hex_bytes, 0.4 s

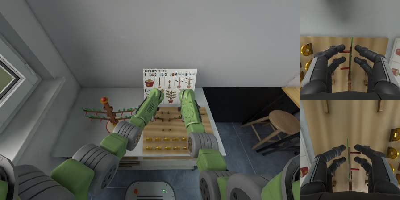R 259 808 461, 17 98 0, 0 0 -100, 22, tips 18 -18 147, 18 19 147, -18 19 147, -18 -20 147. L -9 806 462, -18 98 0, 0 0 100, 23, tips 18 19 146, 18 -20 146, -18 -19 147, -18 19 146. Base. Head 0 52. Camera 881, 0 79 61, 100 0 0

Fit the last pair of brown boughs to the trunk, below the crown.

800800800800800800F5780083F8008007C78018007BB801800839801800800800800800800F008007C180080082D8008008487F48007D3800800800800800800
